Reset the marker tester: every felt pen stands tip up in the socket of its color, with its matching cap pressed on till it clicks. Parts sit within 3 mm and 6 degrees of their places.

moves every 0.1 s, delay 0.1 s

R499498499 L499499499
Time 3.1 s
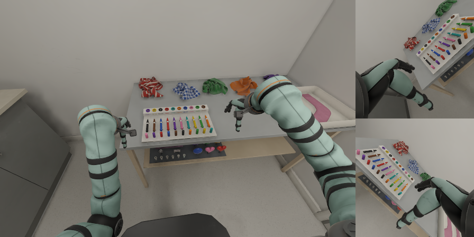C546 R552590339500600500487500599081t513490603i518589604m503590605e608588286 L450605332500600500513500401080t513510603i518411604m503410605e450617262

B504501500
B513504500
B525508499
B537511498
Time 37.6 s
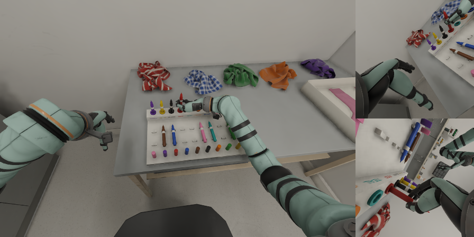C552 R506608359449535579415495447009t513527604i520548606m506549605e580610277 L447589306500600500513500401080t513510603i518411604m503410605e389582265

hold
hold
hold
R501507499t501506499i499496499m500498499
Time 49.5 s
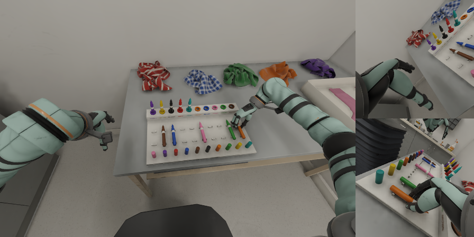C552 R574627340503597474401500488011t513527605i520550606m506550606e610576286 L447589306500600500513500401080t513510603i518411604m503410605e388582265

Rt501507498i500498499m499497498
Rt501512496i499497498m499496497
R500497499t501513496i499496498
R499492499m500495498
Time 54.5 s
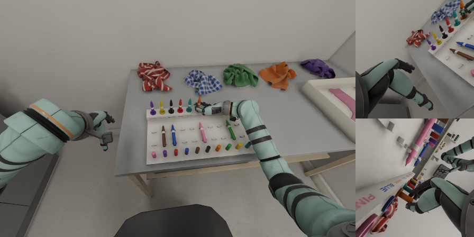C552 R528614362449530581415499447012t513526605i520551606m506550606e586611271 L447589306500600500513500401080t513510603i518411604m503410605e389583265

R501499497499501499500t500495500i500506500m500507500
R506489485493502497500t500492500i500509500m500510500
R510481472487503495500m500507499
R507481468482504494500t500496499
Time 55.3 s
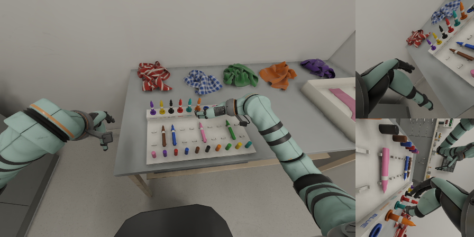C552 R527608345464568564410492458031t512518604i520561606m506560605e600603270 L447589306500600500513500401080t513510603i518411604m503410605e388583265

R464500478472506490500
R465503481472506490500
R468505484472506490500
R469507488471506491500
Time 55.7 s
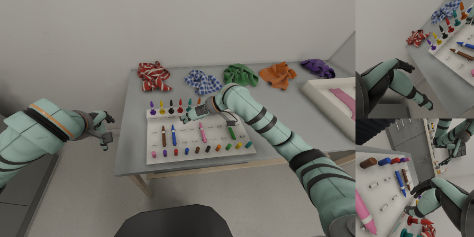C552 R513611335482593533405492471031t512518604i520561606m506560605e597594284 L447589306500600500513500401080t513510603i518411604m503410605e389582265

R470509491472506491500e466488529
R472511494474506491500
R476511497477506492500
R484511499480505493500
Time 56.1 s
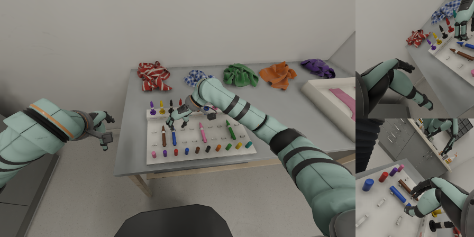C552 R501616331497600493402496483031t512518604i520561606m506560605e584587297 L448589306500600500513500401080t513510603i518411604m503410605e389582265

R492510499484504494500
R497505499492502497500
hold
hold
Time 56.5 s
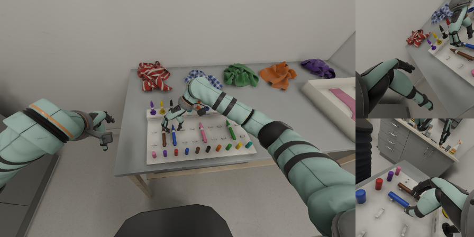C552 R498620330503596474401500488031t512518604i520561606m506560605e576585301 L448589306500600500513500401080t513510603i518411604m503410605e389582265

R501508500t500502500i500495499m500497500
R501517500t500504500i500493499m500495500
R501516499i500494500
R501511499t500503500i500496500m500495500
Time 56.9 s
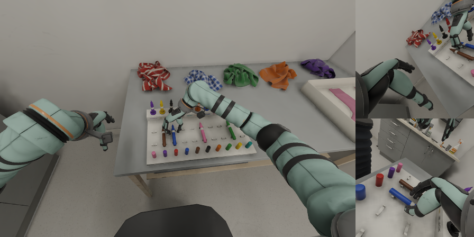C552 R498625330503597474401500488024t513520604i520556605m506557605e575587301 L448589306500600500513500401080t513510603i518411604m503410605e389582265

Rt500503500i500496500m500495500
R500500499i500495500m500495500
Rt500503500i500495500m500495500
Rt500503500i500495500m500495500
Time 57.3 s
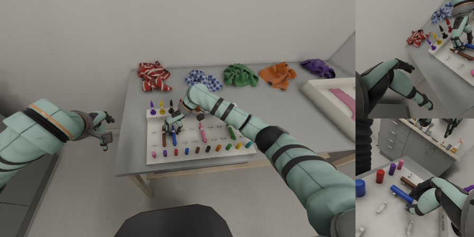C552 R498627330503597475401500488016t513523604i520551605m506552605e575588300 L448589306500600500513500401080t513510603i518411604m503410605e389582265

Rt500503501i500495500m500495500
Rt500504501i500499500m500495500
Rt500501500i500498500m500498500
R502498499t500504499i499496499m499498499
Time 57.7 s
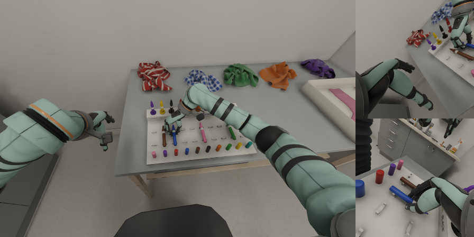C552 R498627330503597475401500488011t513525605i521548606m506548606e575588300 L448589306500600500513500401080t513510603i518411604m503410605e389582265

R502493499t501509497i499494498m499496497
R502486499501500500500t501511496i498493497m499494496
R504479500507499503500m500495497
R508475502514497505500t501512497i498493498m500495499
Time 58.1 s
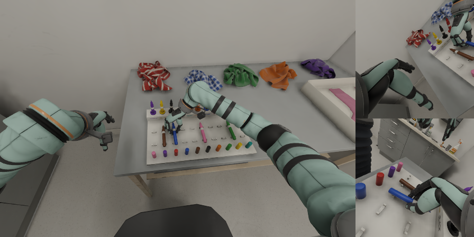C552 R498623330503597477401500488009t513526604i520547605m505546604e575587300 L448589306500600500513500401080t513510603i518411604m503410605e389582265

R518475506519495507500t501508498i499495499m500497500
R527477511522494508500
R533480517525494509500t501509498i499494498m500496498
R536482521526494509500t501511497i499493497m500495497e526511479
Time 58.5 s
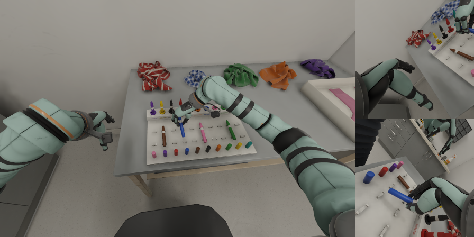C552 R507613336492599507402494479009t513526604i520547606m505547606e586586297 L448589306500600500513500401080t513510603i518411604m503410605e389582265

R537485522526494509500m499494497
R537488523526493509500t501512497m499495498
R538491523527493509500
R537493523527494510500
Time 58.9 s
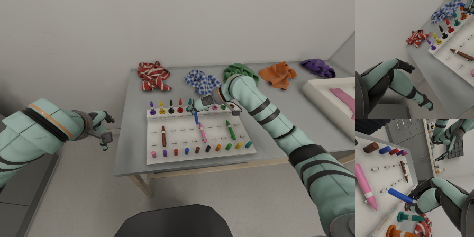C552 R522607347476587543406491466008t512525604i521546605m505546605e597591287 L447589306500600500513500401080t513510603i518411604m503410605e388582265

R535496523527494510500
R531499522527494509500
R523501520526495508500
R514501517524495508500
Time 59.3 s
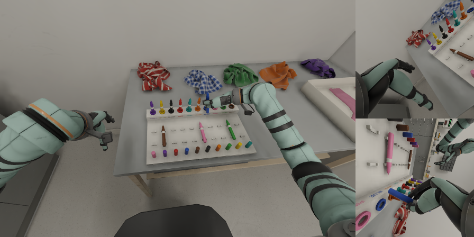C552 R536605358459558570411494454008t512526605i521546605m505546605e600599276 L447589306500600500513500401080t513510603i518411604m503410605e388582265

R506501512521495508500
R501501506518497507500
R499501502511499503500t502510497i498495498m500496498
R499499500t502509498i499495499m500497499
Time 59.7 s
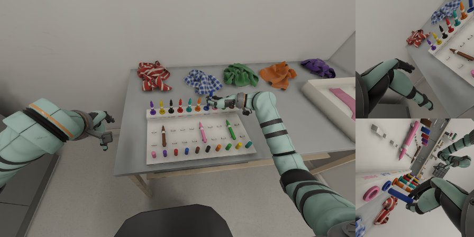C552 R539605363450531581415499447008t512526605i521546605m505546605e593606273 L447589306500600500513500401080t513510603i518411604m503410605e388582265

hold
hold
R498499499495500502500m500496498
R497499499491500503500
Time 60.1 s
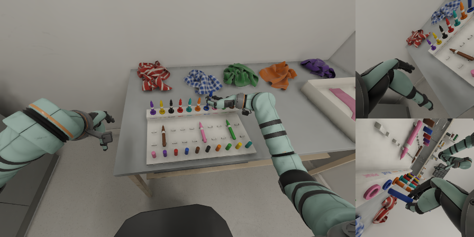C552 R539605363450531581415499448009t513525605i521547606m505547606e592607272 L447589306500600500513500401080t513510603i518411604m503410605e388582265

R498500500493500502500
R500501499
R500503499
R500504499
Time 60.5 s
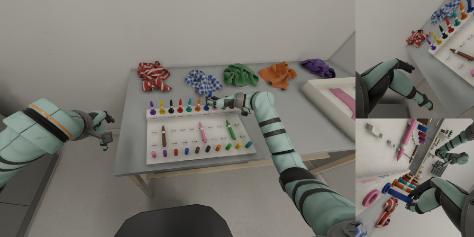C552 R538606363449536578415492448009t513525605i521546606m506546606e593606274 L447589306500600500513500401080t513510603i518411604m503410605e388582265

R500505499
R500505499
hold
hold
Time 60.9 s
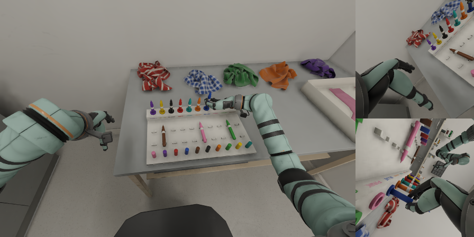C552 R538609364449536578415492448009t513525605i521546606m506546606e592607273 L447589306500600500513500401080t513510603i518411604m503410605e388582265

hold
R500507499t501505499i499497499m500498499
R500515499t499500500i500499500m500499500
R500514499t500499500i500501500m500501500
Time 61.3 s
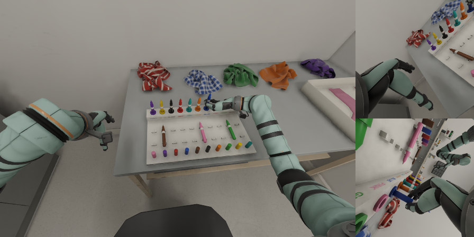C552 R538611364449536578415492448009t513525605i521547606m506547606e591607273 L447589306500600500513500401080t513510603i518411604m503410605e388582265

R500508499t500499500i500502500m500502500
R500503499t500498500i500503500m500503500
R501498496499500500500t500497500i500503500m500503500
R506488483492501497500t500493499i499511499m500510499
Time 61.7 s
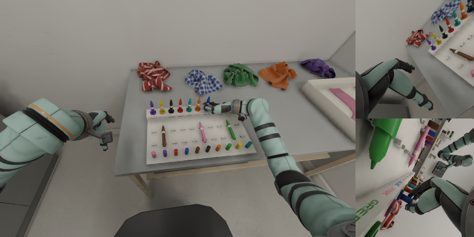C552 R538615363449536578415492448014t513523605i521549606m506549606e590608272 L447589306500600500513500401080t513510603i518411604m503410605e388582265

R511480469485503494500t500493499i499512499m500511499e529490487
R508480464479505492500t500496500
R502485466475505490500t501500500i500504500
R494491470471505489500t500501500m499502500
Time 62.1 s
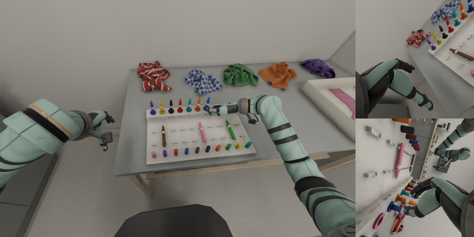C552 R541609351458559569411489456031t513516605i520561605m506560605e600605267 L447589306500600500513500401080t513510603i518411604m503410605e388582265

R486496475470506489500
R483500479469506488500t500501500
R483504481469506488500
R485507485470506488500
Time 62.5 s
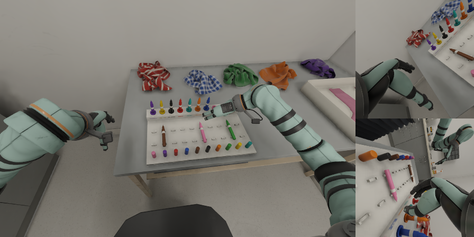C552 R536610340476589538405488470031t513518604i520561606m505561605e609591274 L447589306500600500513500401080t513510603i518411604m503410605e389583265

R488509489470506489500
R489511493471506489500
R490513497473506489500
R492513500477505491500
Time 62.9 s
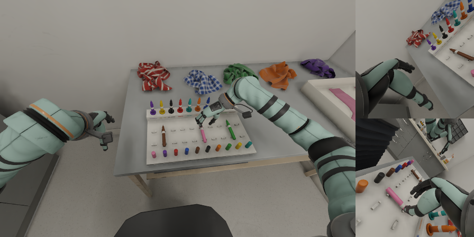C552 R532616335495600496402494483030t513518605i520561606m505561605e605582287 L447589306500600500513500401080t513510603i518411604m503410605e388582265

R495511501482504493500
R498506500490502496500
hold
hold
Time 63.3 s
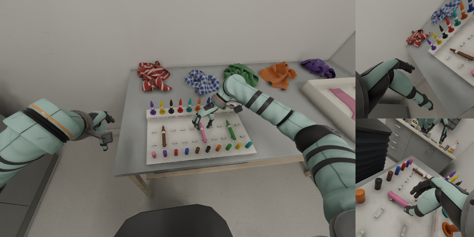C552 R530620334503596474401500488030t513518605i520561606m505561605e598579294 L448589306500600500513500401080t513510603i518411604m503410605e389582265

R501508499t500503500i500496500m500498500
R501516499t500505500i500494500m500496500
R500516499t500505500i500494500
R500511499t500505500i500494500m500496500
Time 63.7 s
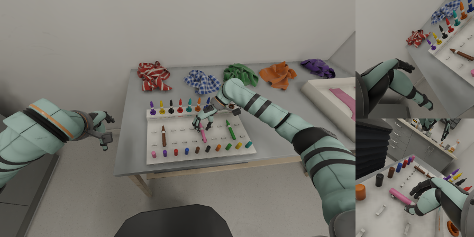C552 R530625334503597474401500488024t513521605i520557606m505558605e597581294 L447589306500600500513500401080t513510603i518411604m503410605e388582265

R500505499t500504500i500494500m500496500
Rt500504500i500494500m500496500
Rt500504500i500494500m500496501
Rt500505500i500493500m500496500
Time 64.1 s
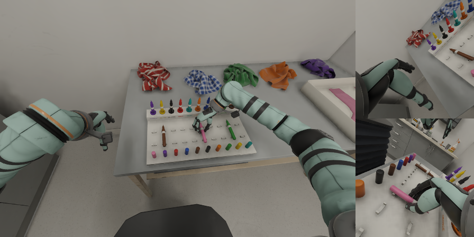C552 R530627334503597474401500488014t513526605i521550606m505554605e596583293 L447589306500600500513500401080t513510603i518411604m503410605e389582265

Rt500499500i499499499m500495500
Rm500494500
Rm500495500
R501498499m500495500
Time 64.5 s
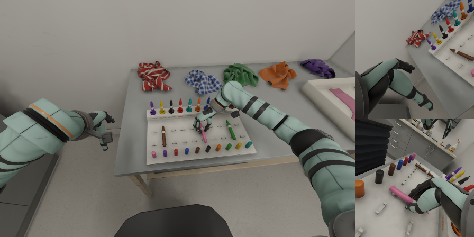C552 R530627334503597474401500488013t513525605i520549605m505550606e596583294 L447589306500600500513500401080t513510603i518411604m503410605e389582265

R501494499m500494499
R501487499501500500500m500494499
R502479499508498502500t500507499i500499500m500499499e507498497
R503474501515497505500t500511497i500497499m500499498
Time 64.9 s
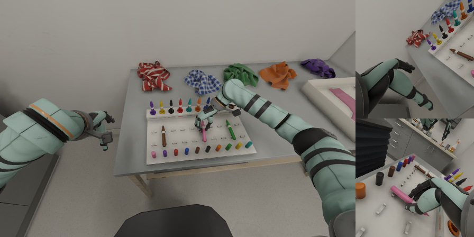C552 R531623334502597477401500488011t513524605i520549605m505545606e597582293 L447589306500600500513500401080t513510603i518411604m503410605e388582265

R508474505519496507500t500514496i499495499m500497498
R513476510522494508500i499495498m500495497
R516480515524494509500i499494498m499494497
R517483519525494510500m499493497
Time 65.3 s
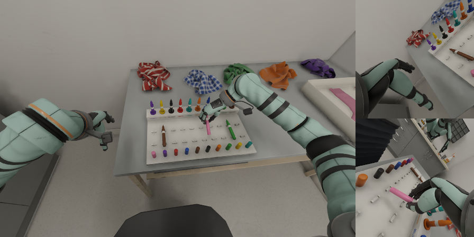C552 R534613339492599507402494480008t513527604i520549605m506547605e604581288 L447589306500600500513500401080t513510603i518411604m503410605e388582265

R517485520526493510500
R518487520527494509500
R518490520527494509500
R517493520527494509500
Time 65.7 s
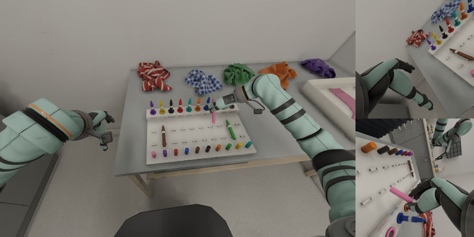C552 R542607349476587543406490467008t513527604i520549605m505547605e608586280 L447589306500600500513500401080t513510603i518411604m503410605e388582265

R516496521527494509500
R515498521526494509500
R511500518525494509500
R506501515524495508500
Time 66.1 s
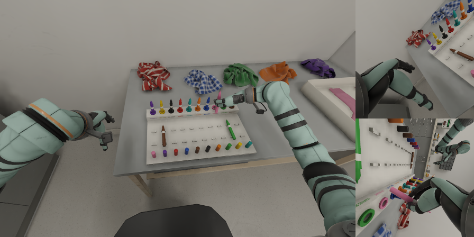C552 R548605360459559569411493454008t513527604i520549605m505547605e605596275 L447589306500600500513500401080t513510603i518411604m503410605e388582265

R502501511521496507500
R499501506518496506500
R499500502511498504500
hold
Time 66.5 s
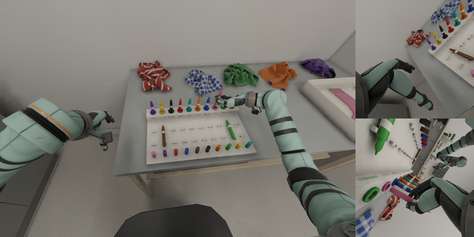C552 R549605364449533580415498447008t513527604i520549605m505547605e597603273 L447589306500600500513500401080t513510603i518411604m503410605e388582265

R499498499
hold
hold
Rt502511497i499494498m500494498
R499498499498500497500
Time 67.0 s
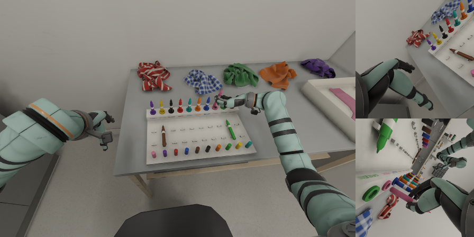C552 R549605365450531580415498447008t513527604i520549605m505547605e596604272 L447589306500600500513500401080t513510603i518411604m503410605e388582265

R498498499495500493500
R499499499494500493500
R500501499497500496500
R499502499
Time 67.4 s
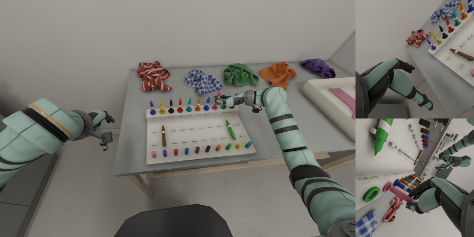C552 R549606365452540578415501447008t513527604i520549605m506547606e598602274 L447589306500600500513500401080t513510603i518411604m503410605e388582265

R499503499
R500504499
R500505499
R500504499
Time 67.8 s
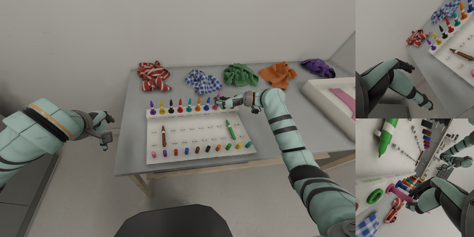C552 R549608365453540578415502447008t513527604i520549605m506547606e598602274 L447589306500600500513500401080t513510603i518411604m503410605e388582265

hold
hold
hold
R499507499t501506499i499497499m499497499
R499515499t501500500i500499500m500499500
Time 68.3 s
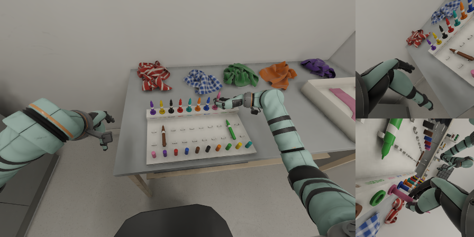C552 R549609365453540578415502447008t513527605i520548605m506547606e598603274 L447589306500600500513500401080t513510603i518411604m503410605e388582265

R500513499t500499500i500501500m500501500
R500508499t500499500i500502500m500502500
Rt500499500i500503500m500503500
R501498496499500499500t500498500i500503500m500503500
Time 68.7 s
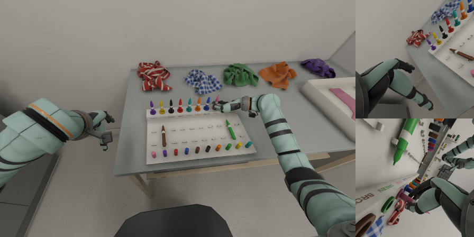C552 R549615365452540578415502447012t513525605i520550605m506548606e596604273 L447589306500600500513500401080t513510603i518411604m503410605e388582265

R507488483492502497500t500492499i500508500m500511499
R511480469485504495500i500509500m500511499
R511480465479505493500t499496500e532481488
R510485467475506492500e530474496
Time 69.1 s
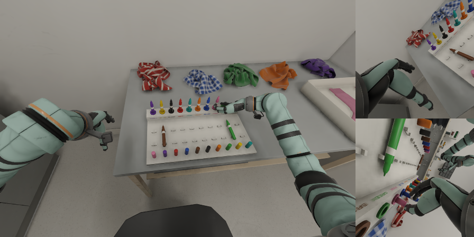C552 R552611358457551574413500450025t513519604i520557605m506557605e603602269 L447589306500600500513500401080t513510603i518411604m503410605e388582265

R507491472472507491500
R505496477470508490500
R506501481470508490500
R507504484470508490500
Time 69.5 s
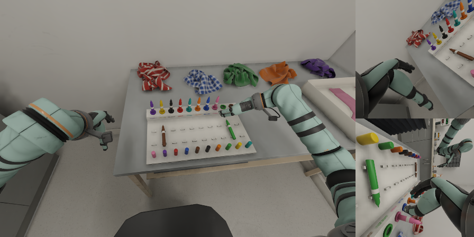C552 R555609345474582551408494462030t513518605i520560605m506561605e615589269 L447589306500600500513500401080t513510603i518411604m503410605e388582265

R509507488470508490500
R510509492470508490500
R510511496471507491500
R509513500473507491500
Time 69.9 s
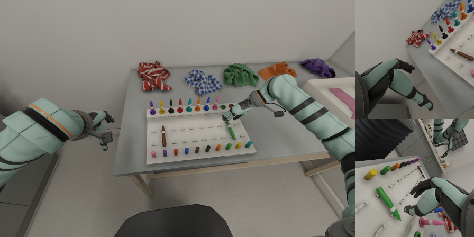C552 R560613339491599511403494477030t512518605i520561605m506561605e617577277 L447589306500600500513500401080t513510603i518411604m503410605e388582265

R506513501478506492500
R502512501483505494500
R500506500490503496500
hold
